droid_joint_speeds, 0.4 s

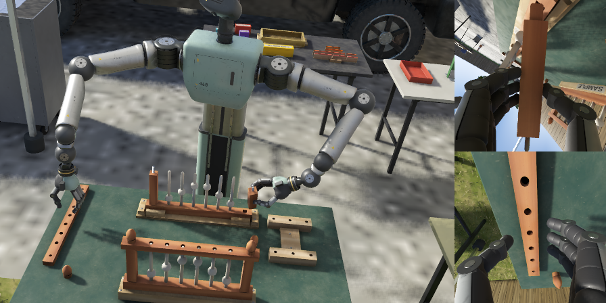R joints 84 59 -120 76 -45 2 11, 562 -477 868, 17 2 -98, -16 99 -1, 49, tips 0 -34 145, 23 33 147, 0 33 147, -23 33 147. L joints 66 85 -111 113 -15 33 -23, 375 244 963, 15 -85 -51, 80 40 -44, 26, tips 0 23 144, 23 -20 146, 0 -20 146, -23 -20 146. Torso joints 852. Base. Camera 1857 343 2199, -81 -13 -57, -22 97 9

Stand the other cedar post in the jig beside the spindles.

[0.00, -0.01, 0.00, -0.01, 0.00, 0.00, 0.00, 0.61, 0.000, 0.000, 0.000, 0.000, 0.000, 0.000, 0.000, 0.000, 0.000, 0.000, 0.000, 0.000, -0.23, 0.09, -0.11, 0.15, 0.38, 0.17, -1.23, 0.91, 0.000, 0.000, 0.000, 0.000, 0.000, 0.000, 0.000, 0.000, 0.000, 0.000, 0.000, 0.000, 0.000, 0.000, 0.000, 0.000]
